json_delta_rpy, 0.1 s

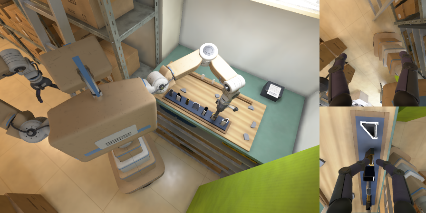R -173 -612 112, -1 3 -100, -47 88 3, 14, tips 0 -15 146, 0 15 147. L 317 258 255, 0 0 -100, 0 -100 0, 126, tips 0 75 146, 0 -74 147. Base. Camera -431 -65 979, 47 -24 -85, -45 -89 0

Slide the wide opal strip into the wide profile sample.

{"right": {"position": {"x": 2.2, "y": -0.3, "z": 7.9}, "grip": 0.16}}
